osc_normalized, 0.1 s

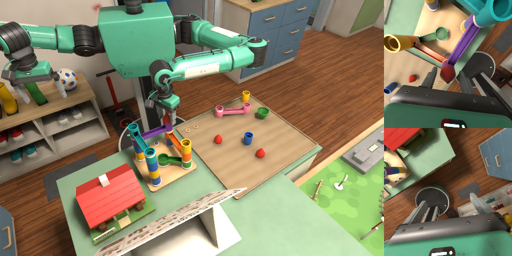R 451 -353 1071, 0 0 -100, 0 -100 0, 110. L 512 51 931, 0 0 -100, -77 -64 0, 54. Base. Camera 1192 1 1561, -68 15 -71, 23 97 -1

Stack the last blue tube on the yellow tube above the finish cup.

[0.000, 0.000, 0.000, 0.000, 0.000, 0.000, -1.00, -0.002, 0.004, 0.063, 0.000, 0.000, 0.000, 0.01, 0.000, 0.000, 0.000]
